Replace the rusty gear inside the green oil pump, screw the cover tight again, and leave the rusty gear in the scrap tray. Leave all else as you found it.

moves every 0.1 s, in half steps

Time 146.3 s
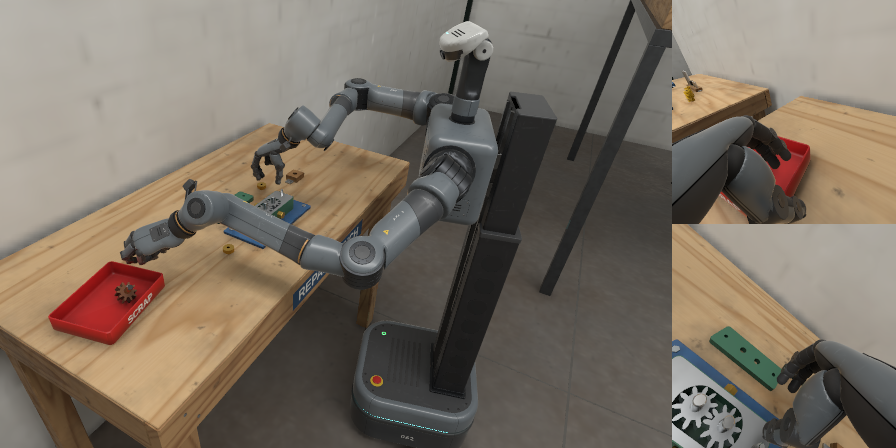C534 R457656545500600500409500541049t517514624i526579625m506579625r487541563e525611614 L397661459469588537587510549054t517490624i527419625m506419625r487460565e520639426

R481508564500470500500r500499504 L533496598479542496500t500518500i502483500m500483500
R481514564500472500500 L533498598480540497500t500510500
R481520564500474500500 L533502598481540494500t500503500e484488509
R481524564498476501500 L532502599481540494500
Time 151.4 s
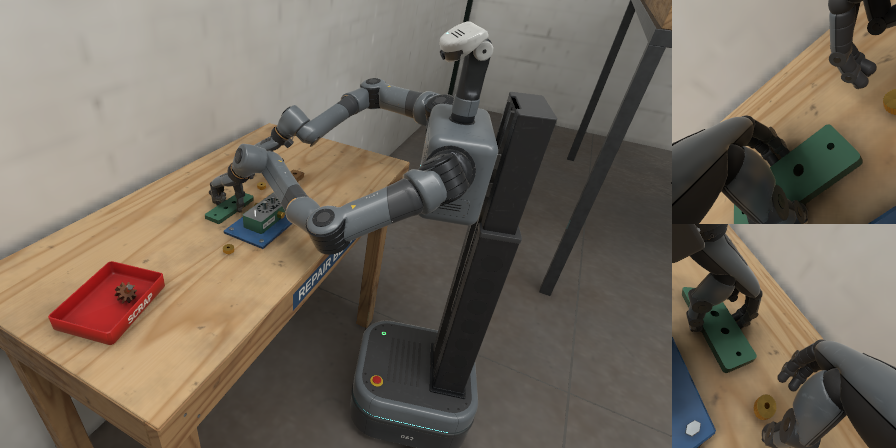C534 R448670574500600500400500505052t517512624i527581624m506581625r487541566e541616635 L427679542500600500587500450055t517492624i527420625m506420624r487460566e503641457

L500496500t500504500i500497500m500497500
L500480500t500503500i500497500m500497500e494488499
L500464500t500506500i501493500m500493500e494480495
L502462499t500510500i501487500m500487500
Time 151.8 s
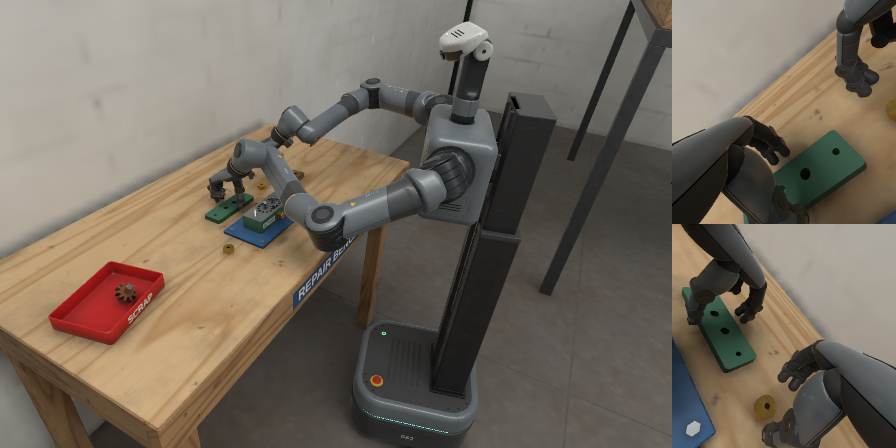C534 R448670574500600500400500505052t517512624i527581624m506581625r487541566e541616635 L427674542500600500587500450065t517497624i527414625m506414624r487460566e502639457

L504468499t500508500
L503482500t500503500
L500494500
hold
hold
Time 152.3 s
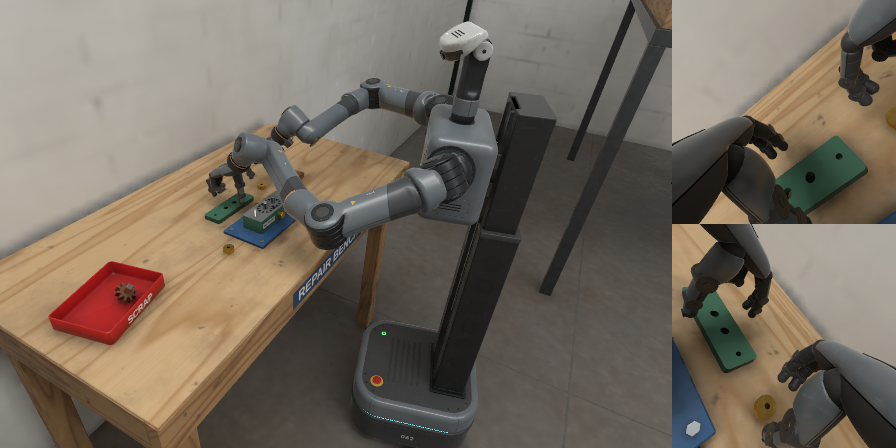C534 R448670574500600500400500505052t517512624i527581624m506581625r487541566e541616635 L427671542500600500587500450080t517502624i528405625m506405624r487460566e501637457

L500506500t500499500i500503500m500503500
L498514501t500496500i500505500m500505500
L498520501m500505500
L500522500i500505500m500505500
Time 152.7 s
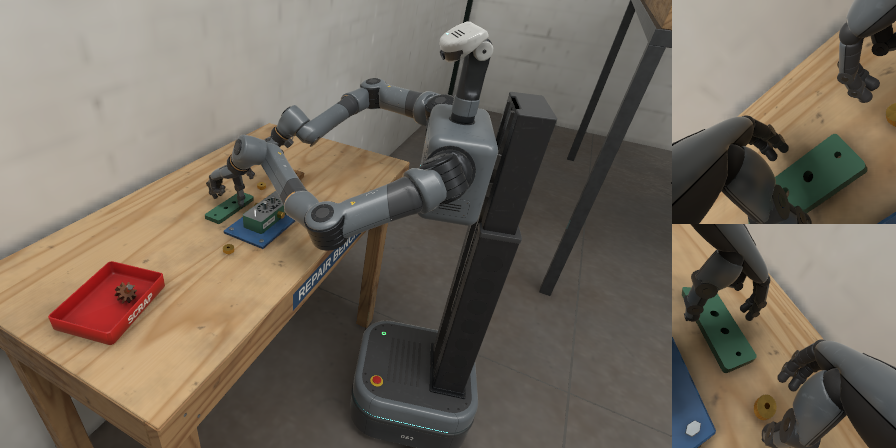C534 R448670574500600500400500505052t517512624i527581624m506581625r487541566e541616635 L427673542500600500587500450073t517499624i528409625m506409624r487460566e502638457

L500524500t500497500i500505500m500505500
L501522502t500497500i500505500m500505500
L501518502t500497500i500505500m500505500
L500516500t500497500i500505500m500505500
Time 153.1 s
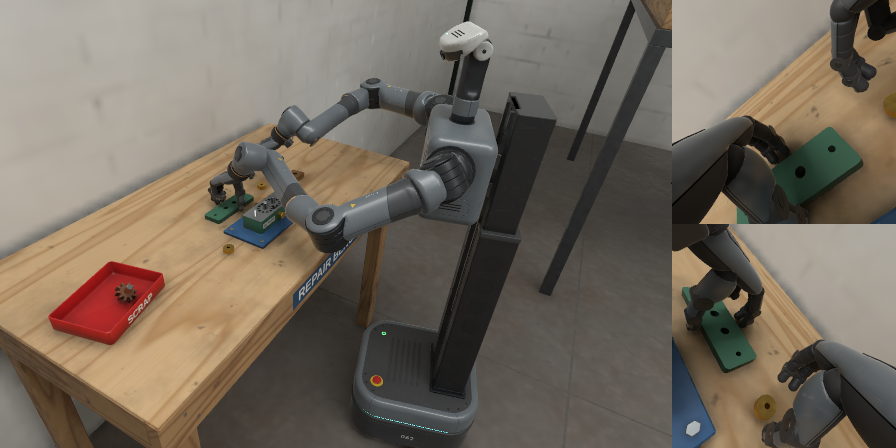C534 R448670574500600500400500505052t517512624i527581624m506581625r487541566e541616635 L427678543500600500587500450064t517496624i527415625m506415624r487460566e502640457

Lt500497500i500505500m500505500
L500502497t500497500i500505500m500505500
Lt500497500i500505500m500505500
Lt500497500i500505500m500505500
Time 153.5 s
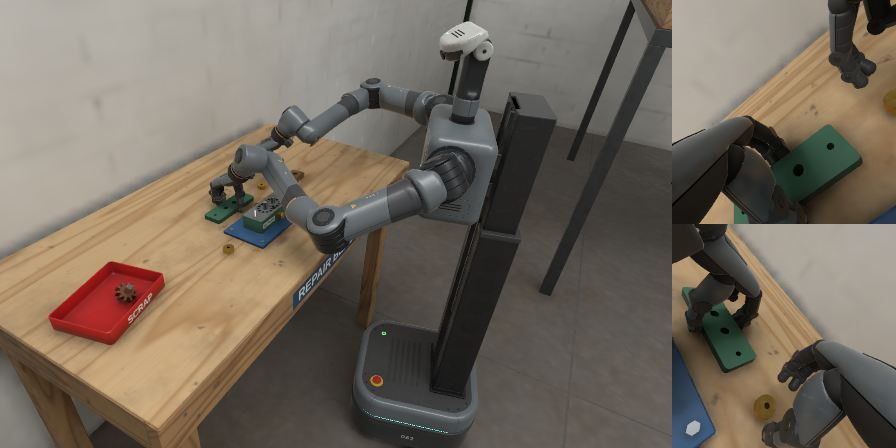C534 R448670574500600500400500505052t517512624i527581624m506581625r487541566e541616635 L427679542500600500587501450056t517492624i527420625m506420624r487460566e503641457

L500502500t500496500i500501500m500499500
Lt500493500i500503500m500503500
Lt501477498i499511499m500510498r500500498
Lt503463493i499519497m500518495r500500497
Lt503460491i498521496m500520494
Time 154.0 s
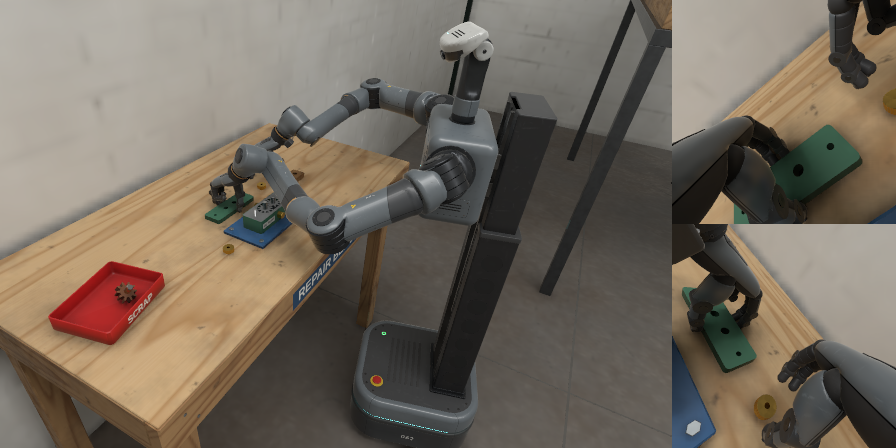C534 R448670574500600500400500505052t517512624i527581624m506581625r487541566e541616635 L427679542499600500587501450052t517490624i526421625m506421624r487459564e503641457

Lt504459489i498522495m500521493r500500497
Li498522495r500500497
hold
L500498500r500500497
L502482499
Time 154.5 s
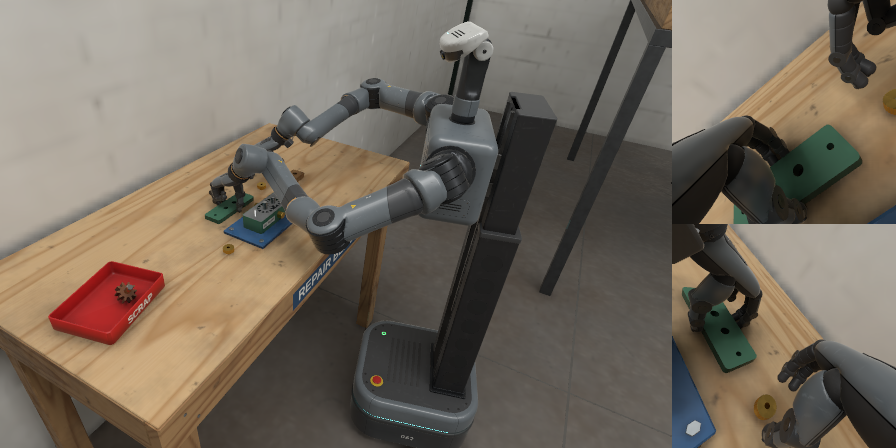C534 R448670574500600500400500505052t517512624i527581624m506581625r487541566e541616635 L427679542500600500587500450051t517489624i526421625m506421624r487459561e503641457

L505458496
L514426495r500499498
L528402491
L546404485e499468468
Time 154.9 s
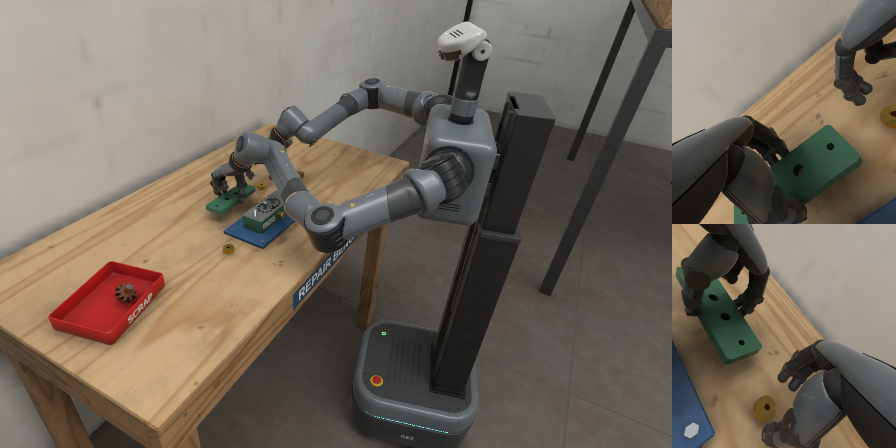C534 R448671574501600500400501505052t517512624i527581624m506581625r487541566e541616635 L430667541500600500587500450051t517489624i526421625m506421624r487459558e502637454

L559418478r500499499e506474458
L572440469e514484449
L581460464e522494446
L584480465e528500444
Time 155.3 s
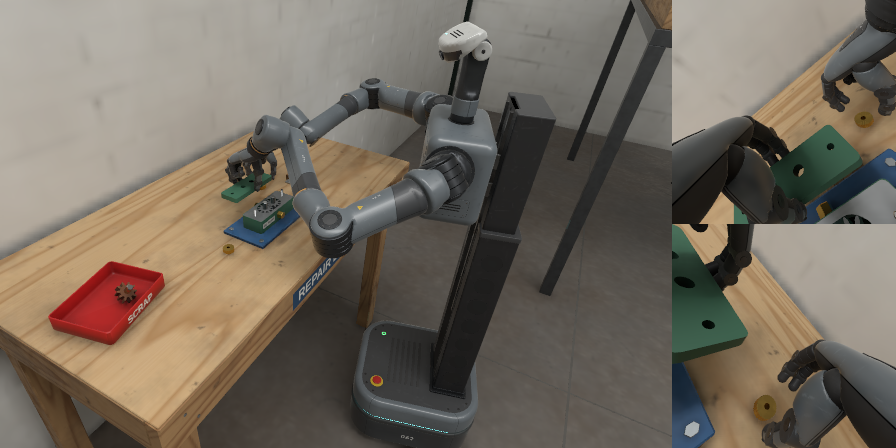C534 R448671574501600500400501505052t517512624i527581624m506581625r487541566e541616635 L445655535500600500587500450051t517489624i526421625m506421624r487458557e505634443

L579496468e530504450
L562508476e527506460
L541510484e520506473
L520506493e509504488
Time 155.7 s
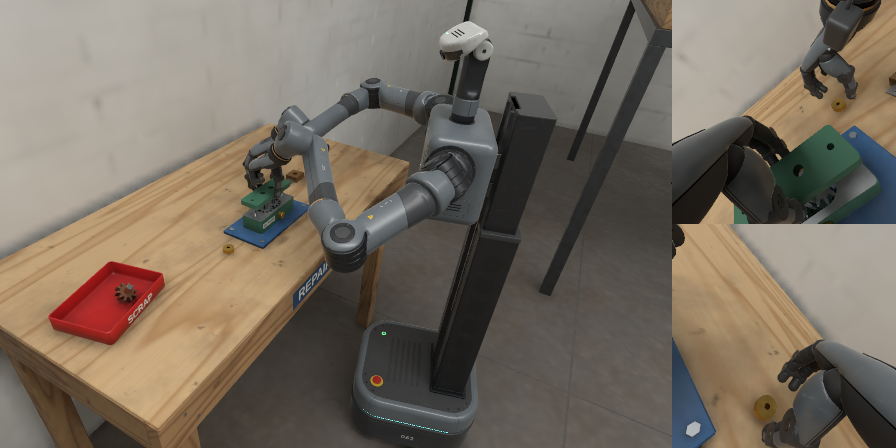C534 R448670574500600500400500505052t517512624i527581624m506581625r487541566e541616635 L459657529500600500587501450051t517489624i526422625m506421624r487458557e511636434

L507498500e502500496
L503494500e498496501
Le498498501
hold
hold
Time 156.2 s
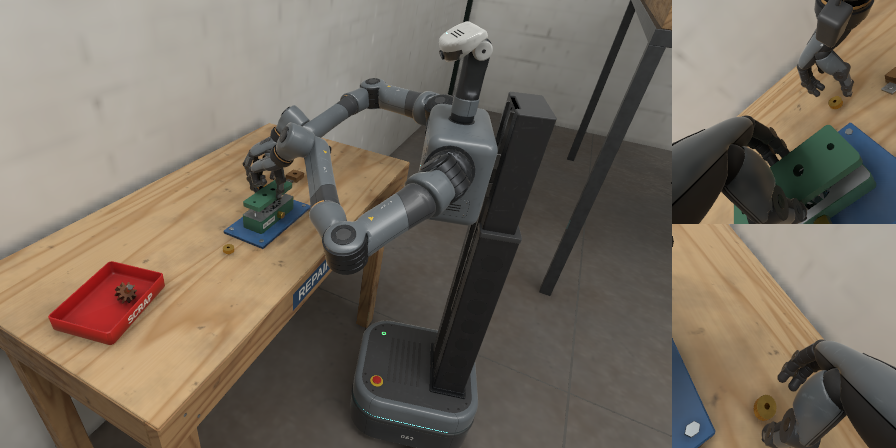C534 R448671574501600500400501505052t517512624i527581624m506581625r487541566e541616635 L459658529500600500587500450051t517489624i526422625m506421624r487458557e512636434

hold
L503492500
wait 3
L502496499
L502500499
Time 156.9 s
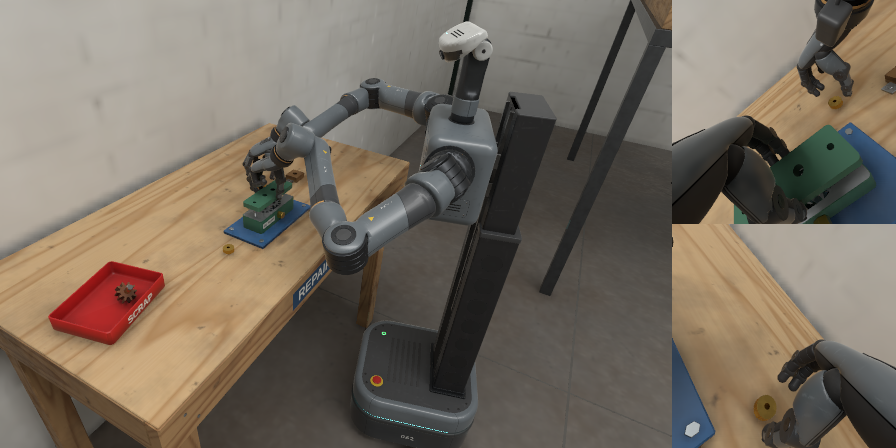C534 R448671574500600500400501505052t517512624i527581624m506581625r487541566e541616635 L459658529500600500587500450051t517489624i526422625m506421624r487458557e512636434

L502502499
L502502499
L503504500
L503506500
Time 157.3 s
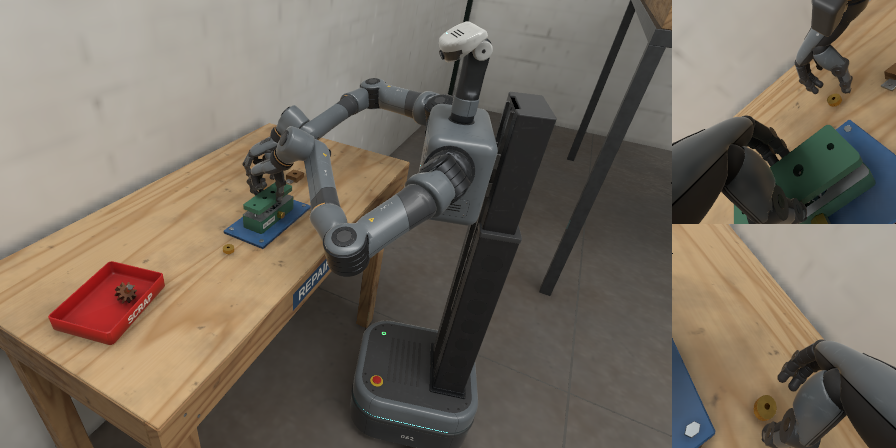C534 R448671574500600500400501505052t517512624i527581624m506581625r487541566e541616635 L459660529500600500587500450051t517489624i526422625m506421624r487458557e512637434

L503506500
L502504499
L502504499
L502504499
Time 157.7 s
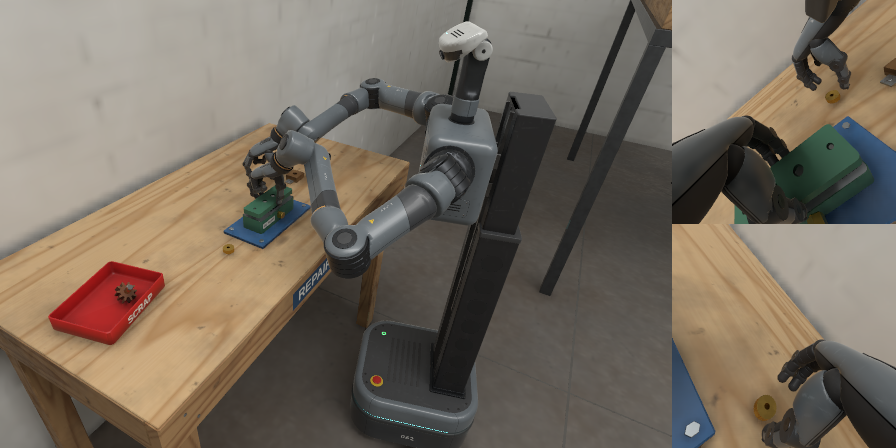C534 R448671574500600500400501505052t517512624i527581624m506581625r487541566e541616635 L459663529500600500587500450051t517489624i526421625m506421624r487458557e513638433

L503504500
L503504500
L502504499
L502504499
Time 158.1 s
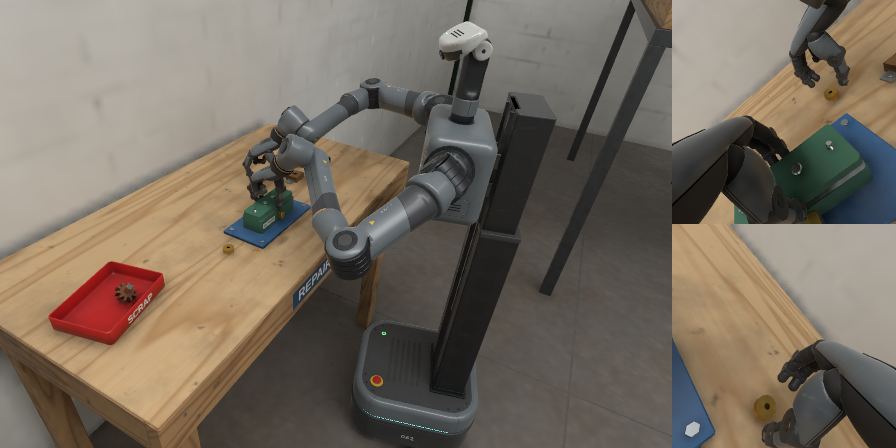C534 R448671574501600500400501505052t517512624i527581624m506581625r487541566e541616635 L459665529500600500587500450051t517489624i526421625m506421624r487458557e514639433

L503502500
L503500500
L503502500
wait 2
L500506500t502477496i499512498m500512497
L500504500t500498500i500501500m500501500
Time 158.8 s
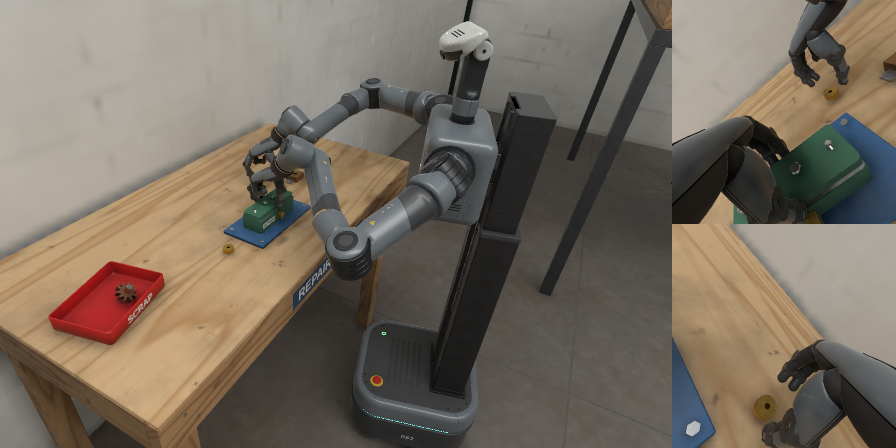C534 R448670574500600500400500505052t517512624i527581624m506581625r487541566e541616635 L459666529500600500587501450051t516490624i526422625m506422624r487458557e514639433

Lt500501500i500499500m500499500
L502498499t500501500i500498500m500498500
L500480493t500501500i500498500m500498500
L492460483500502500500t500502500i500498500m500498500
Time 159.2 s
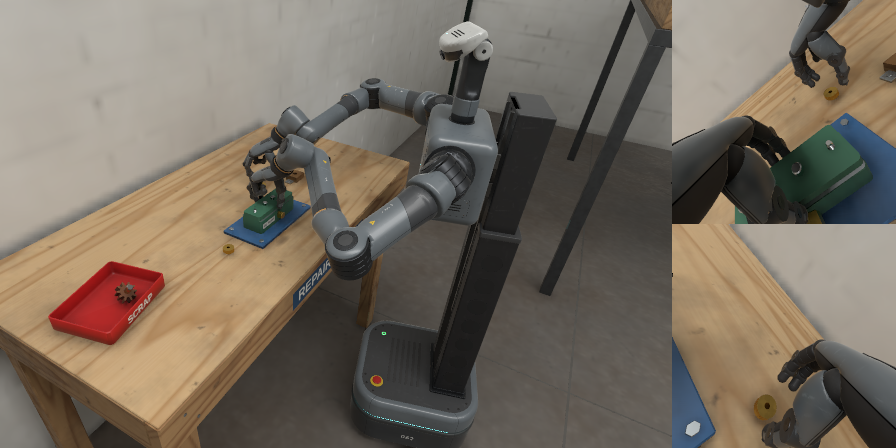C534 R448671574500600500400500505052t517512624i527581624m506581625r487541566e541616635 L459664528500600500587500450057t516492623i527419625m506419624r487458557e514639433

L476456455500512500500t500503500i500495500m500495500r500501503
L462464429500520500500t501500500i500497500m500497500r500501505
L451480412500524500500t501498500r500501505
L448498407500526500500r500501506e534468455
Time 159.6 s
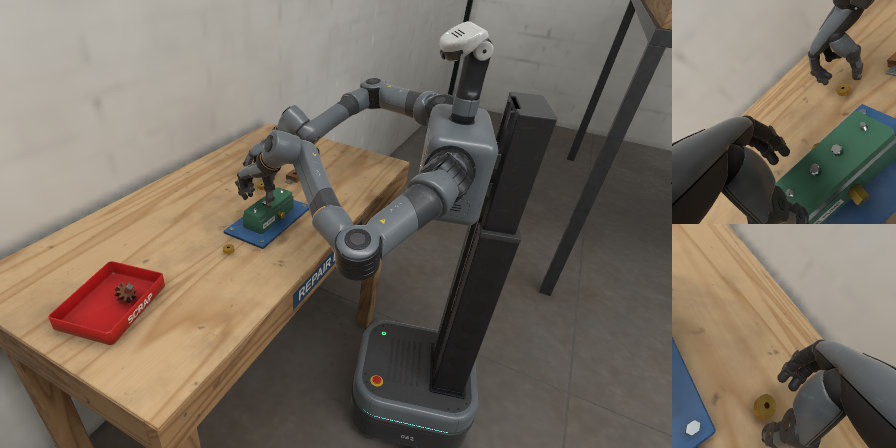C534 R448670574500600500400500505052t517512624i527581624m506581625r487541566e541616635 L452657514500600500580500440061t517493624i527415625m506415624r487459561e518632425

L449514408500524500500t500498500r500501505e531474462
L451524412500522500500t500498500
L455538416500518500500
L458546424500516500500
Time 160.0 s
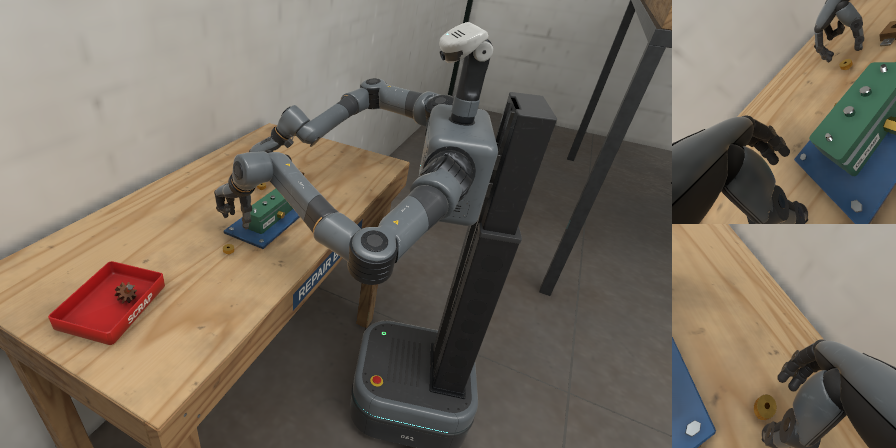C534 R448670574500600500400500505052t517512624i527581624m506581625r487541566e541616635 L441662495500600500568500427059t517491624i527416625m506415624r487460566e524629418

L470544443500510500500
L481534464
L491518484
L499506496
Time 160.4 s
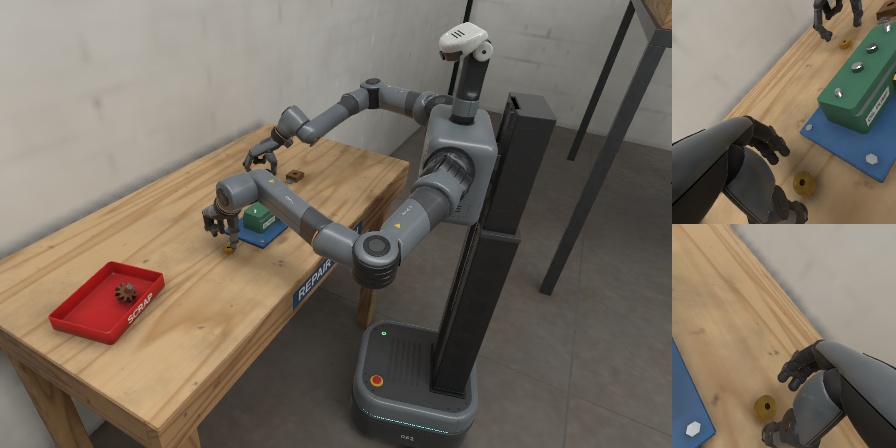C534 R448670574500600500400500505052t517512624i527581624m506581625r487541566e541616635 L435670486500600500565500424058t517491624i527416625m506416624r487460566e525630418

hold
hold
R498506497t500504500i500497500m500497500 L502506503t500497500i500503500m500502500
R497514492t500506500i500495500m500495500 L504512509t500495500i500505500m500505500
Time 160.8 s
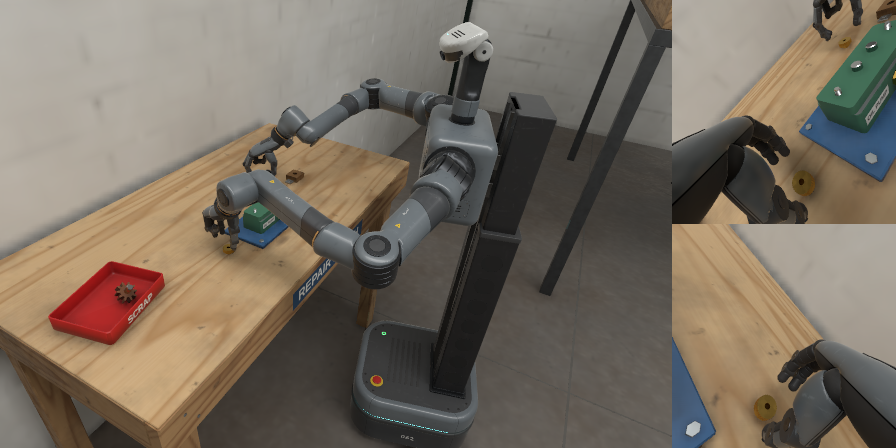C534 R448671574500600500400500505051t517513624i527581624m506580625r487541566e540616635 L436670486500600500565500424058t517490624i527416625m506416624r487460566e525631418

R498520494m500495500 L504518509t500495500i500505500
R499522496t500505500i500495500m500495500 L504522505t500496500i500505500m500505500
R500522497t500504500i500495500m500495500 L502524503t500496500i500505500m500505500
R500522500t500504500m500495500 L501522502t500496500i500505500m500505500
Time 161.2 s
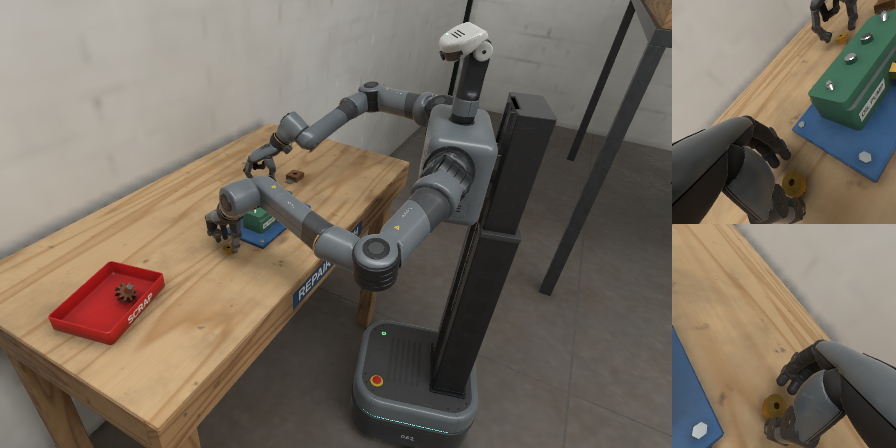C534 R448675573500600500400500505039t517519624i526574624m506574625r487541566e540619634 L437675487500600500565500424046t517485624i526422625m506422624r487460566e526633418

R500520500t500504500i500496500m500495500 L500520500t500496500i500505500m500504500
R500514500t500504500i500496500m500495500 L500516500t500496500i500505500m500504500
R500508500t500505500i500496500m500495500 L500508500t500496500i500505500m500504500
Rt500502500i500496500m500495500 Lt500496500i500505500m500504500
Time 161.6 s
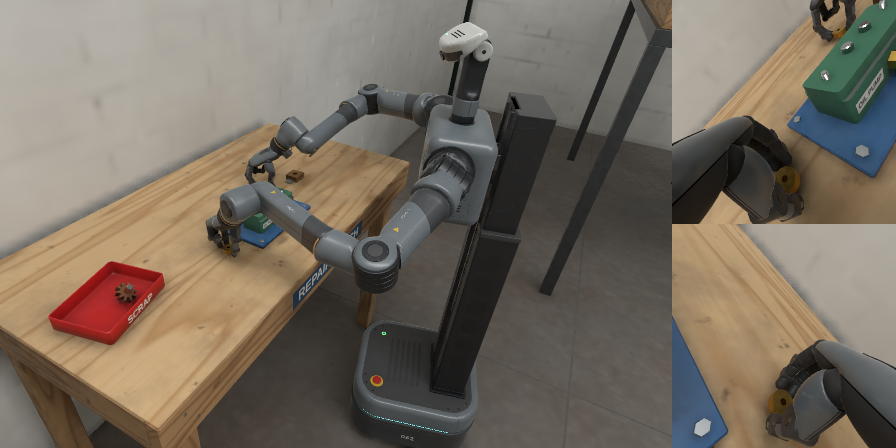C534 R448679573500600500400500505029t517524624i526569624m506568625r487541566e540620633 L436679487500600500565500424036t517481624i526428625m506427624r487460566e526634418

Rt500499500i500496500m500495500 Lt500496500i500505500m500504500
Ri500496500m500500499 Lt500496500i500505500m500504500
Ri500496500 Lt500496500i500505500m500504500
Ri500495500 Lt500496500i500505500m500504500
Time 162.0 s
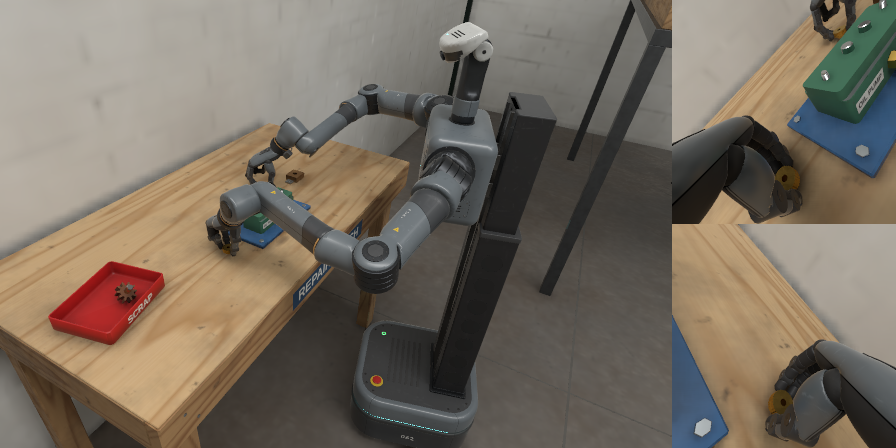C534 R448679573500600500400500505028t517522624i525565625m506566624r487541566e540620633 L436679487500600500565500424027t517477624i525434625m506432624r487460566e526634418

Rt500507499i500499500m500497500 Lt499500500i500501500m500504500
Rt501513497i500497499m500494499r500500498 Lm500504501
Rt501512498i500499499r500500497 Li500499500m500502501
Ri500497499 Lt501491498i500505499m500501499
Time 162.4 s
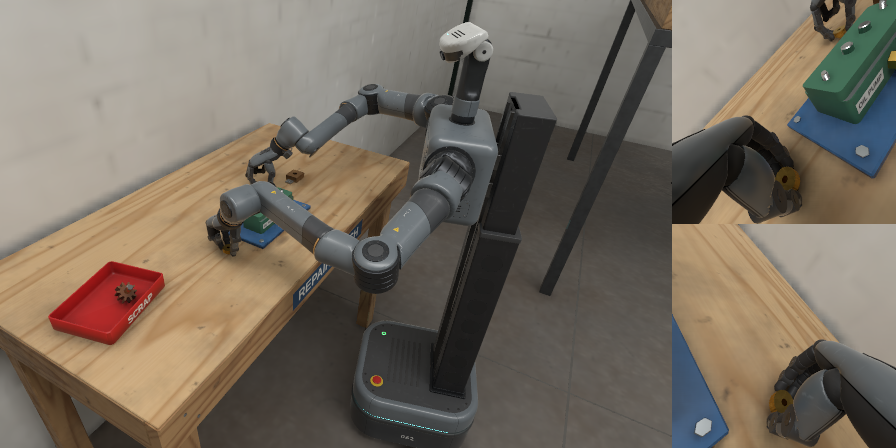C534 R448679573500600500400500505024t517525623i525565625m506565625r487541565e540620633 L437679487500600500565500424026t516478624i525435625m506435625r487460566e526634418

Rt501511498i500495499m500494498r500500497 Lt502484496i499508498m500503497r500500497
Rt501512497i500494498m500493497r500500497 Lt501489498i500506499m500502498
Lt501489498i499506498m500504498r500500497
Rm500493498r500500497 Lt501488498i499508498m500505499r500500497
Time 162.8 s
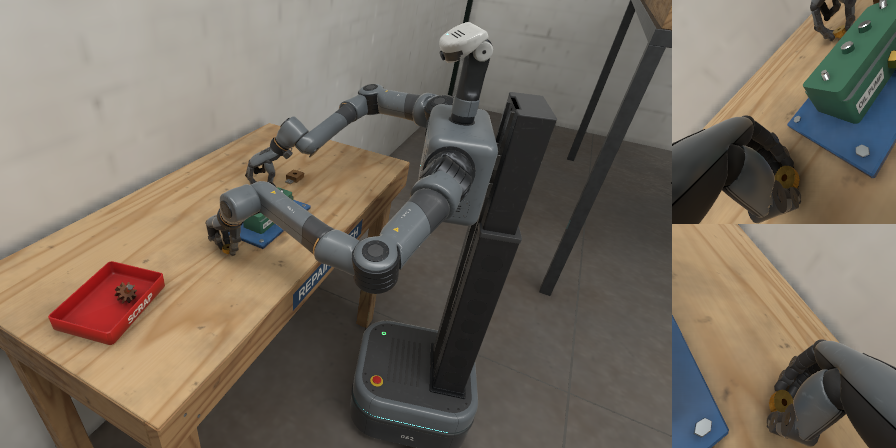C534 R448679573500600500400500505024t517525624i525565624m506565624r487541561e540620633 L436679487500600500565500424023t517475623i525435625m506435624r487460563e526634418

L500500500t501487497m500506498r500500497
hold
Rr500501498 Lt502486497r500500497
hold
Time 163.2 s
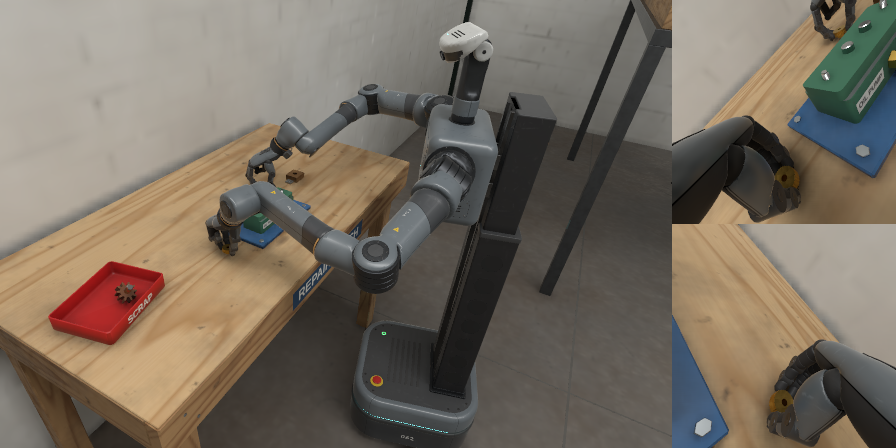C534 R448679573500600500400500505024t517525623i525565624m506565625r487541559e540620633 L436679487500600500565500424022t516475623i525436625m506435624r487460560e526634418

Li499509498r500499497
Rr500501499 Lt502485496i499509497
R502488499 L501490502m500506497
R502468496e498478501 L501472502t502484496m500507497r500499499
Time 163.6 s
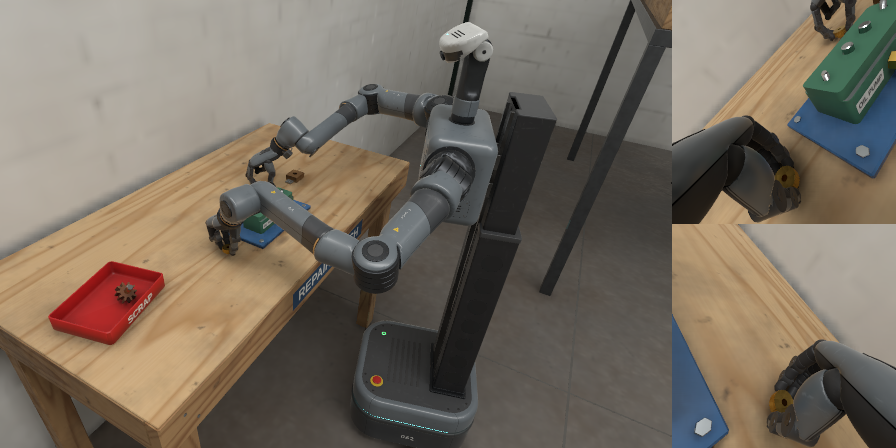C534 R448678573500600500400501505024t517525623i525565624m506565625r487542557e540620634 L436678487500600500565500424022t517474623i525436625m506435624r487459557e526634418

R507444490500498500500 L503450508
R514424479500492500500 L508432514500496500500r500499499
R522418463500486500500t501514497i500494499m500492497 L515424526500488500500t502482495i499510497m500507497
R532426446500480500500t502516496i499493498m500491496 L522426539500482500500
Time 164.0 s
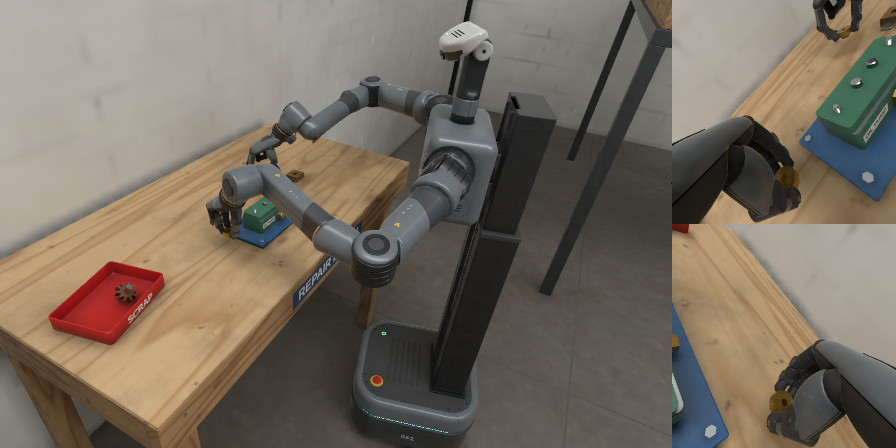C534 R451663568500600500400500500024t517525623i525565624m506565625r486542557e540613634 L438664491500600500568500427022t517474623i525436625m506435624r486458556e524629418

R541444434500476500500t502518495i499492498m500490496 L528440551500476500500r500499500
R546460425500474500500e492480493 L535454564500472500500
R548482421500474500500e488486487 L538476571500472500500
R548498421500476500500 L538496571500474500500
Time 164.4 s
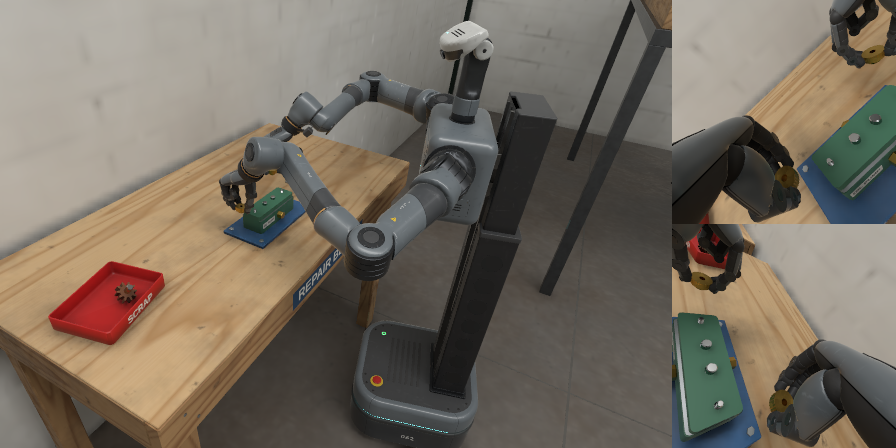C534 R461654552500600500402500480023t517525623i525564624m506565624r486542557e538609632 L445654504500600500581500442022t517474623i525436625m506435624r486457556e521628421

R541512432499482498500 L532510559499480498500
R530516450499488498500 L521514542500488500500
R518514471 L512514523
R507506490 L507508510
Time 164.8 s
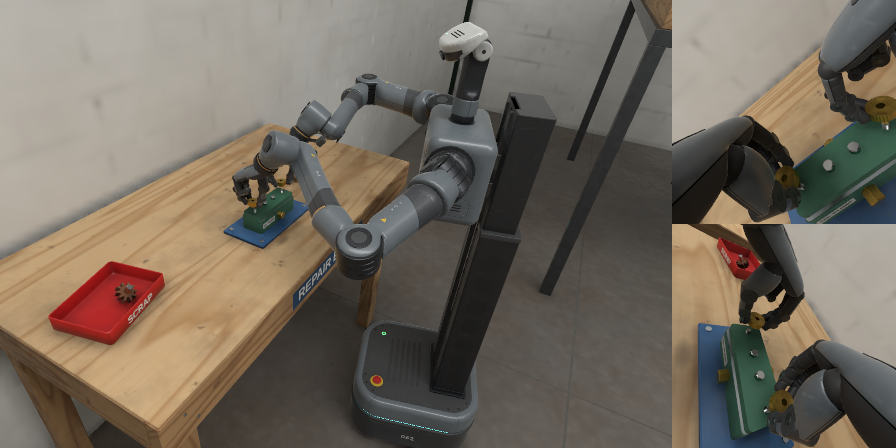C534 R468657541500600500404500471023t517525623i525564624m506565624r486542557e535611629 L451657514500600500587500451022t517474623i525436625m506435624r486457556e517631425

hold
R500500500
hold
R503502500 L502502499
R507506500 L507506500
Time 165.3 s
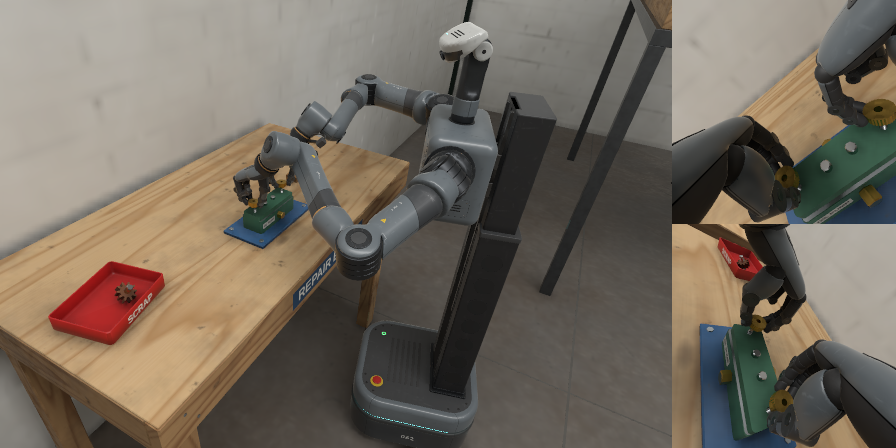C534 R468658541501600500404500471023t517525623i525564624m506565624r486542557e535611629 L451658514500600500587500450022t517474623i525436625m506435624r486457556e518632425

R506508501 L507508500
R498508501 L500508500
R496508501 L494508499
R494508502 L494508499
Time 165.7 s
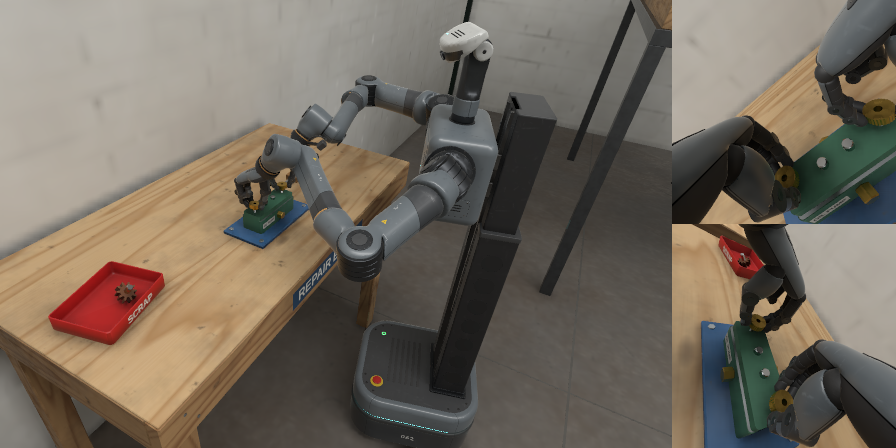C534 R468660541501600500404500471023t517525623i525564624m506565624r486542557e535612629 L451659514500600500587500450022t517474623i525436625m506435624r486457556e518632425

R497506502501506502500 L497506500500506500500
R503504500501518502500 L500508500500516500500
R502504499500532500500 L503508500500530500500
R499502498499544498500 L502506499499546498500
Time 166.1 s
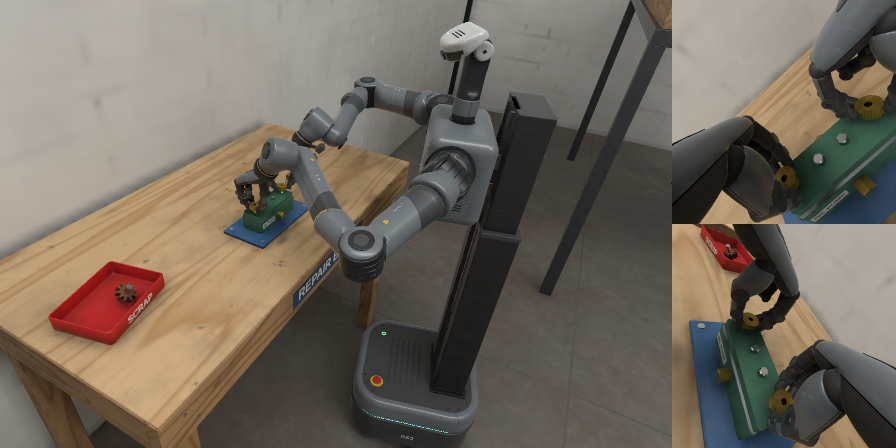C534 R468661541500600500401500484023t517526623i525565624m506564624r486542557e534613628 L452660514500600500580500440022t517475623i525436624m506436623r486457556e519632424

R500500500500550500500e480498473 L500500500500550500500
R500500500500548500500 L501502502500548500500
R500500500502536499500 L501500502502536499500
L500500503502518499500
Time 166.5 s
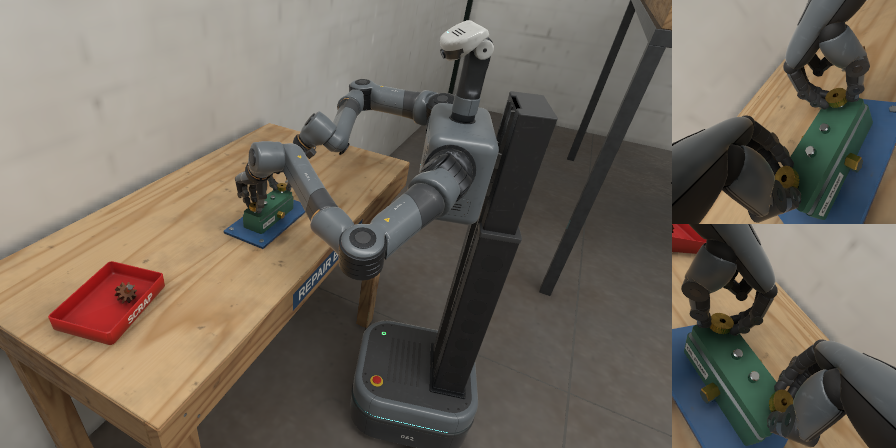C534 R468661541500600500402500518023t516525623i525564624m506564624r486542557e529613622 L452660514500600500555500417022t517475623i525436624m506436623r486457556e519630424

R500500500500504500500
hold
hold
Rt501509498i500496499m500495498 Lt501490498i500505499m500503499
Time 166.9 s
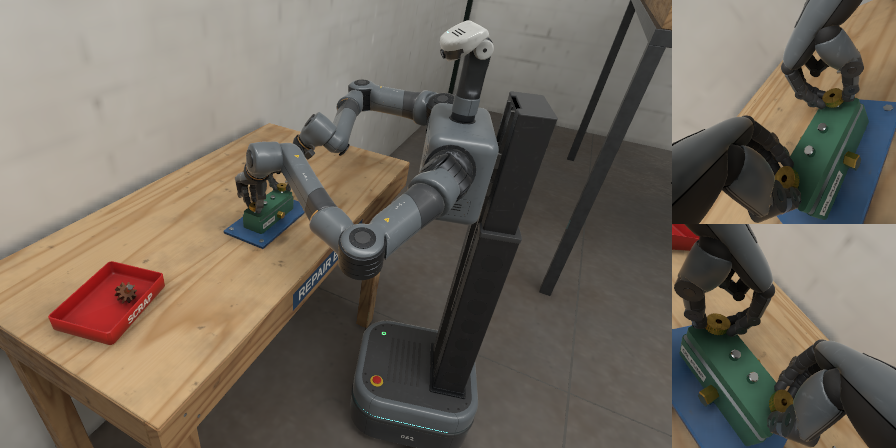C534 R468661541500600500402500520023t516525623i525564624m506564624r486542557e529613621 L452660514500600500554500416022t517475623i525436624m506436623r486457556e519630424

R500498500499496498500t500499500i500499500m500499500 L498500501500498500500t500499500i500500501m500500501
R496498501500484500500i500501500m500501500 L495498504500484500500t500501500i500499500m500499500
R490498500500474500500t500499500i500502500m500502500 L488498507498472501500t500501500i500498500m500498500
R480500487500482500500t500499500i500503500m500503500 L470500507498478501500t500501499i500497499m500497499
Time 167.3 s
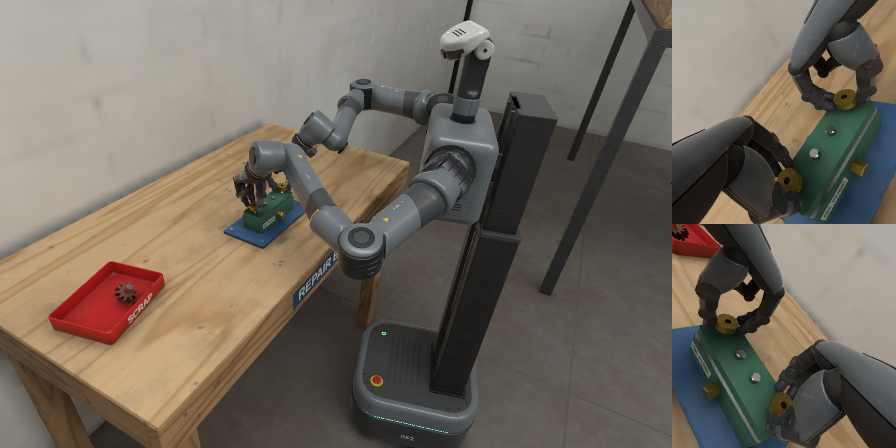C534 R467660540500600500400500507029t516520624i525566624m506566624r486542557e530613623 L450660514500600500564500423030t517481624i525435625m506435624r486457556e518630424

R469500478500494500500i500504500m500503500 L453500508i500497500m500496500
R456502485t501496499i501509500m500509500r500499504 L450500520t500501499i501490500m500491500r500502504
R448502501t501497499i501509500m500509500r500499505e491496484 L461502534i501490500m500491501r500503506
R456500525m500508500r500499505e500494500 L485502546t502497500m500493501r500503507
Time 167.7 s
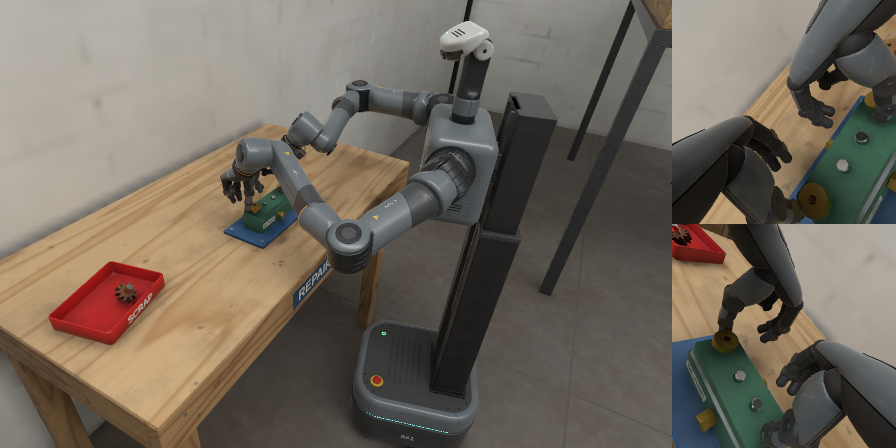C534 R458661537500600500400500505047t520512623i526575625m506575624r487541561e527613618 L441661518500600500565500424044t515486623i526425625m506426624r487459561e513632431

R471500542t498502499r500499505e508494514 L510498547t503496500m500496501r500501506
R494500549t495504500r500499505 L531496532r500500504e498500501
R518500547t491501500i500501500 L548498517t506499500r500500503
R538502527t491495500 L548498494t505504501
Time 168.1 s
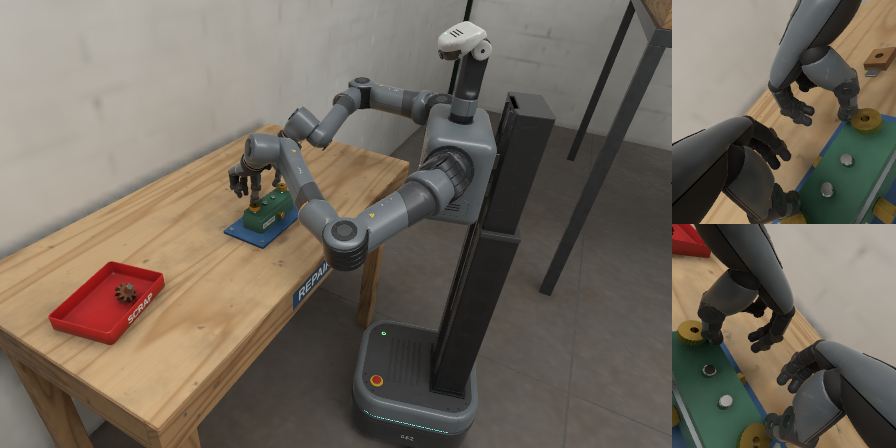C534 R457661546500600500400500507039t518522623i526577625m506577624r487540566e530612622 L447660524500600500564500423038t517478623i526423624m506423625r487460566e511632432

R545502504t493492500 L537500472t504507501r500500501
R536502475t496491501 L510500457t501508501
R520500460t499495501 L485502456t499507501
R499502458t502497501 L464502469t496505500
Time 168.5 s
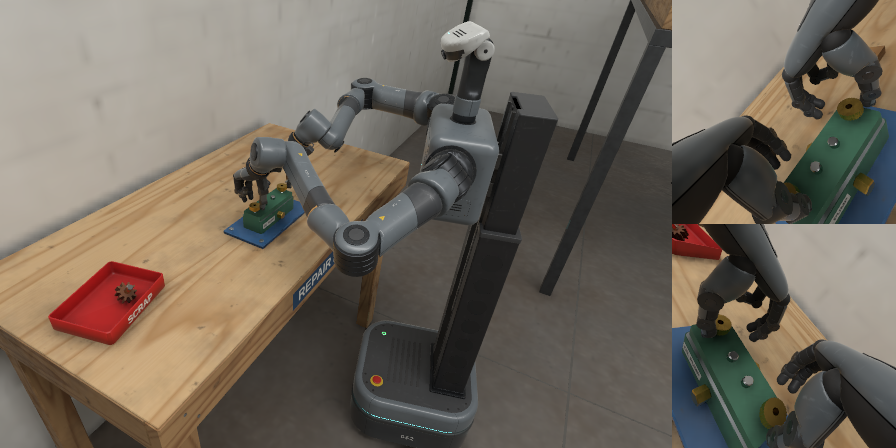C534 R464660541500600500400500506050t511511623i526577625m506577624r487540566e531613623 L449660517500600500565500424049t524489624i526423624m506423625r487460567e516631427

R478502464t504501501 L452502486t493502500
R463502480t504504500 L453502510t492495500
R457502502t504507500 L464502532t495490500
R465502526t502508500 L487500542t498488500
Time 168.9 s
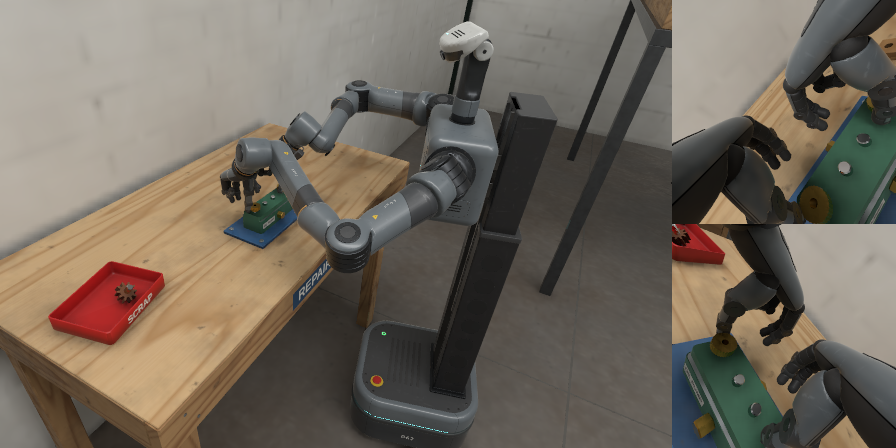C534 R457661537500600500400500506049t518512624i526577625m506577624r487540566e526613617 L441661519500600500565500424049t514489624i526423624m506423625r487460567e512632431

R480500543t500507500 L512498543t501490500
R502500549 L534498529t502493500
R521502542t495501500 L547498512t504497500
R535504524t495496500e520496530 L544500489t504502500
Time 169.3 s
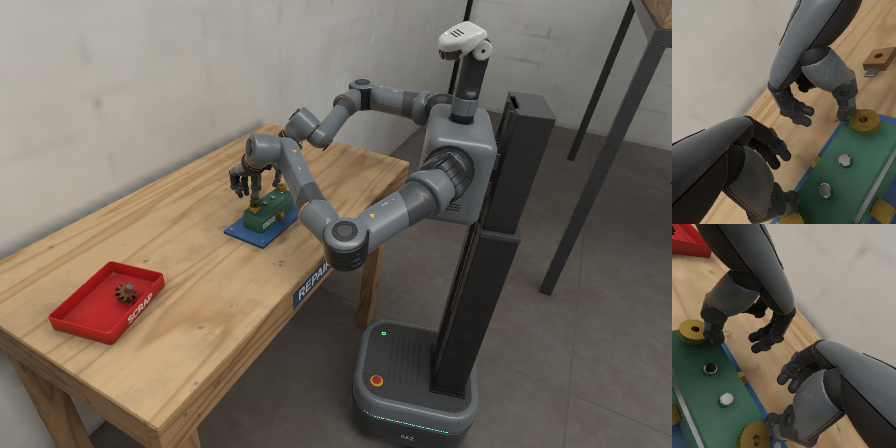C534 R457661546500600500400500506038t518523623i526577625m506577624r487540566e530613623 L447660524500600500565500424036t515476623i526423624m506423625r487460567e511633433

R542502503t496493500e512494519 L533500470t504506500
R538502477t498491500 L512502459t502509501
R524500462t500491500 L488502457t499512501
R502500453t503493500 L466502465t496512501e504486492
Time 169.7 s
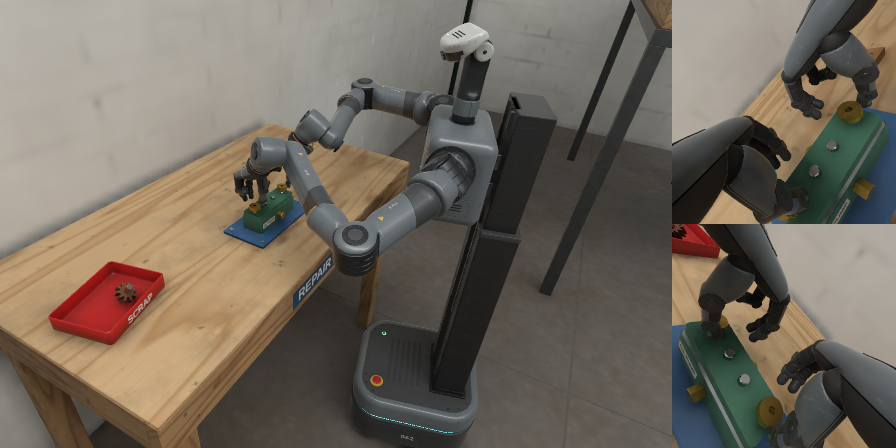C534 R464661543500600500400500506049t511512623i526577625m506577624r487540566e531613624 L450660519500600500564500424042t527482623i526423624m506423625r487460567e515632427

R479502456t506497500 L449502476500498500500t492511500
R462504473t506502501 L445502494t489504500
R455506496t505506501 L456504521t490491500
R464504525t502506501 L482502543500502500500t492488500
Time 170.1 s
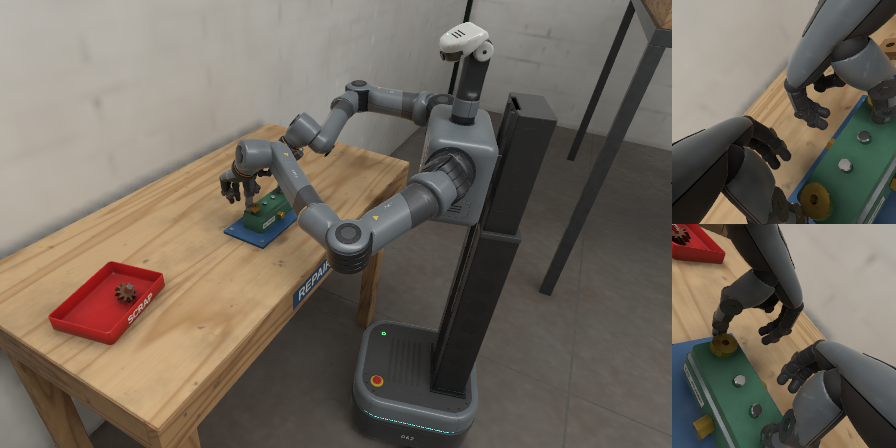C534 R456661537500600501400500505049t518512624i526577625m506577624r487540566e526613617 L440661518501600500566500424052t515492623i526423624m506423625r487460567e513631431

R482498543t501505500 L513498548t495489500
R506496548t498504500 L538496534t498491500
R523500540500500500500 L550496513t504494500
R538502521t495496500 L544500489t506500500
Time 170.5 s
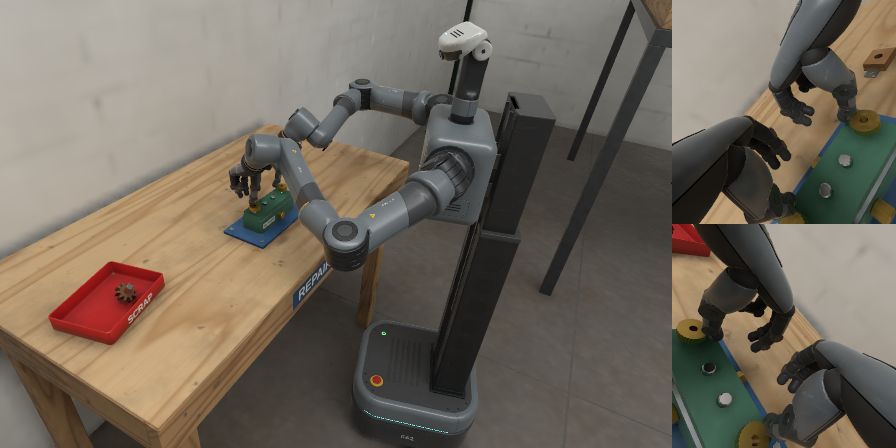C534 R457661546500600500400500507038t519523623i526577625m506577624r487540566e530613623 L447660524500600500564500423035t512475622i526423624m506423625r487460567e511632432

R544502499t495493500 L533502470t506506501
R539502476t497491500 L513502458t504510501
R524500459t499491500e488496484 L491502454t501514502
R501500452500498500500e477494470 L466504461t497516502
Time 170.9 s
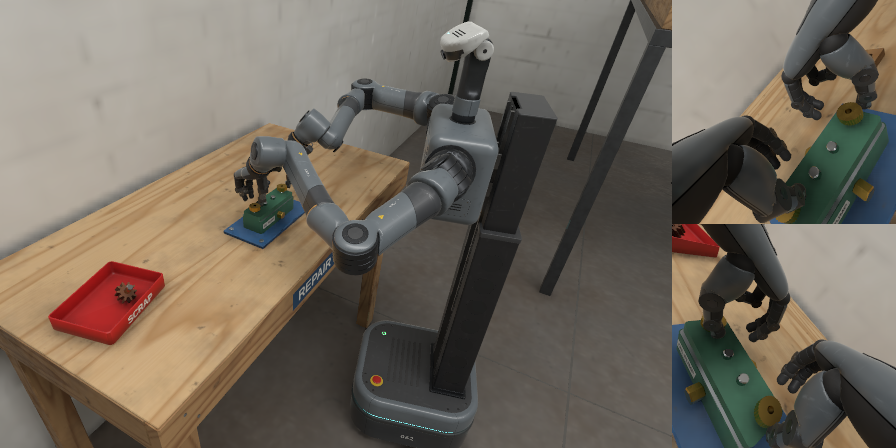C534 R464661543500600500400500506049t512512623i526577625m506577624r487540566e531613624 L450660520500600501564500423035t527475623i526423624m506423625r487460567e515632427

R481502452t504497500 L450504473t492517501
R464502469t505502501 L446506488498498501500t485516501
R454504489t506507501 L450506503t478512500
R457504512t503512501 L466508508t474508500
